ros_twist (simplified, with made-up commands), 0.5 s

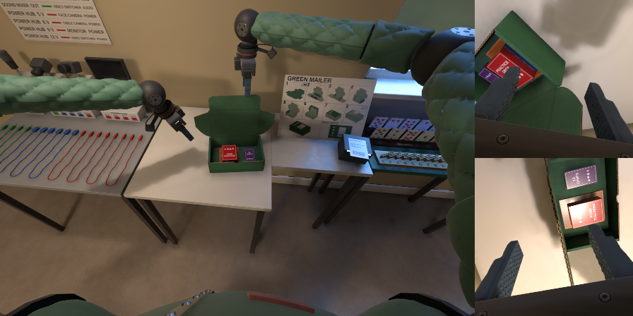R 848 -32 319, -6 -1 -100, -100 -6 6, 70. L 743 212 182, 13 -33 -93, 80 59 -10, 70. Base. Head 0 50. Camera 143 6 750, 64 0 -77, 0 -100 0

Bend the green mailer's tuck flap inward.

right_twist: {linear: {x: 0.002, y: -0.003, z: -0.002}, angular: {x: 0.00, y: 0.00, z: 0.00}}
right_gripper: {position: 0.070}
left_twist: {linear: {x: 0.154, y: -0.029, z: 0.049}, angular: {x: -0.19, y: -0.14, z: -1.01}}
left_gripper: {position: 0.070}
cmd_vel: {linear: {x: 0.000, y: 0.000}, angular: {z: 0.006}}
head: {pan: 0.00, tilt: 0.00}
